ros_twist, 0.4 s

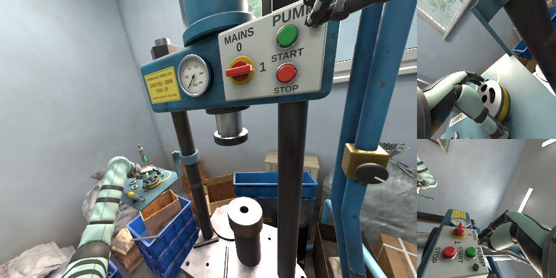R 409 95 1364, 68 69 -23, -52 68 52, 0, tips 12 32 104, 18 40 105, 4 40 105. L 395 724 916, 11 5 -99, -90 -43 -12, 81, tips 13 18 99, 18 -97 100, 3 -98 101. Base. Head 43 10. Camera 196 66 1310, 66 67 -34, 66 -73 -16

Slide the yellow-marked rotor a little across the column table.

right_twist: {linear: {x: 0.000, y: 0.000, z: 0.000}, angular: {x: 0.00, y: 0.00, z: 0.00}}
right_gripper: {position: 0.000}
right_thumb: {thumb_x: -0.002, thumb_y: 0.000, thumb_z: 0.001}
right_index: {index_x: 0.000, index_y: 0.000, index_z: 0.000}
right_middle: {middle_x: 0.000, middle_y: 0.000, middle_z: 0.000}
left_twist: {linear: {x: 0.001, y: 0.001, z: -0.007}, angular: {x: 0.00, y: 0.00, z: 0.00}}
left_gripper: {position: 0.081}
left_thumb: {thumb_x: 0.000, thumb_y: 0.000, thumb_z: 0.000}
left_index: {index_x: 0.000, index_y: 0.000, index_z: 0.000}
left_middle: {middle_x: 0.000, middle_y: 0.000, middle_z: 0.000}
cmd_vel: {linear: {x: 0.000, y: 0.000}, angular: {z: 0.000}}
head: {pan: 0.00, tilt: 0.00}
